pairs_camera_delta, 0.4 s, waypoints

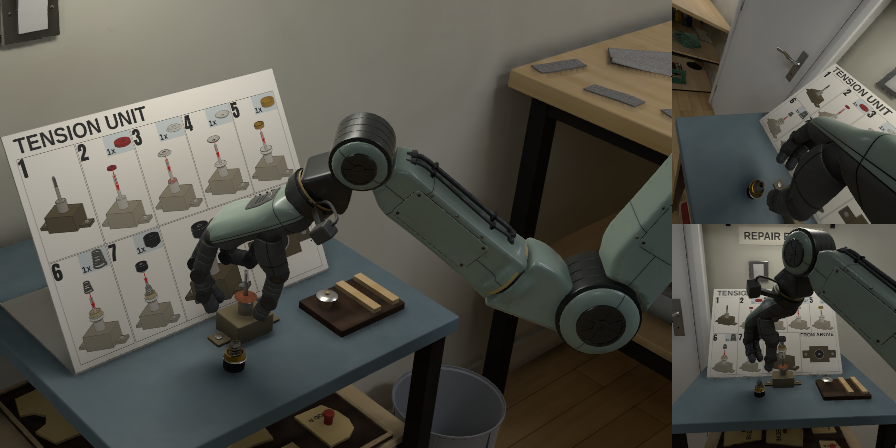R -121 96 1347, -12 86 50, -96 -24 17, 41, tips 20 26 149, 31 86 150, 8 86 150, -13 48 80. Base. Camera 850, 8 -87 -49

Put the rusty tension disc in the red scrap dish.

position x=+7 y=-47 z=+55 rotation rx=+0.0 ry=+0.1 rz=-0.2 grip=+1 thumb thumb_x=+0 thumb_y=+0 thumb_z=-1 index index_x=+0 index_y=+0 index_z=+0 middle middle_x=+0 middle_y=+0 middle_z=+0 ring ring_x=+0 ring_y=+0 ring_z=+0 | base forward=+0 left=+0 turn_left=+0.0
